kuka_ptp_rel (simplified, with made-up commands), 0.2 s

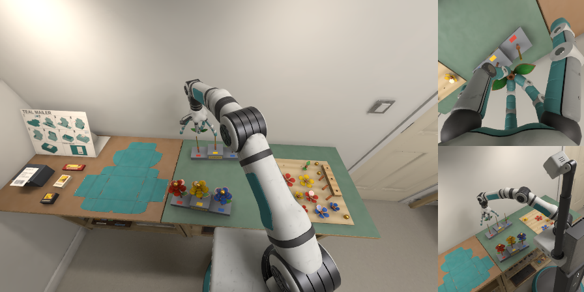R joints -29 53 56 0 71 30, 673 346 252, 0 0 -100, 100 -1 0, 12, tips 0 -14 146, 94 -30 143, 8 12 146, -8 11 146, -93 -30 143. Torso joints 802. Base. Camera 20 194 894, 64 4 -76, 6 -100 0

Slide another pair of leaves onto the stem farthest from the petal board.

PTP_REL {A1 -1.08, A2 4.78, A3 -6.58, A4 -0.29, A5 2.00, A6 -1.21}
GRIP(0.0)
